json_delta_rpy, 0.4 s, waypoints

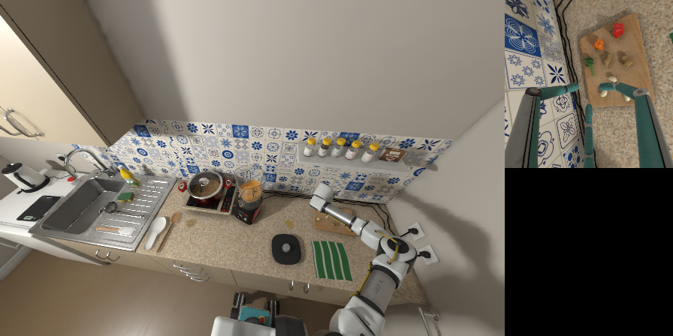R 726 -393 1044, 35 -38 -86, -57 64 -52, 48, tips 0 -30 200, 27 15 200, -27 15 199. Base. Camera 56 4 2030, 67 11 -73, 16 -99 0

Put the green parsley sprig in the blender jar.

{"arm": {"position": {"x": 20.5, "y": -80.0, "z": -62.7}, "rotation": {"roll": 0.5, "pitch": 0.9, "yaw": -5.1}, "grip": 0.27, "thumb": {"thumb_x": 0.0, "thumb_y": -0.3, "thumb_z": 0.2}, "index": {"index_x": 0.0, "index_y": 0.1, "index_z": -0.1}, "middle": {"middle_x": 0.6, "middle_y": -0.3, "middle_z": -0.1}}}
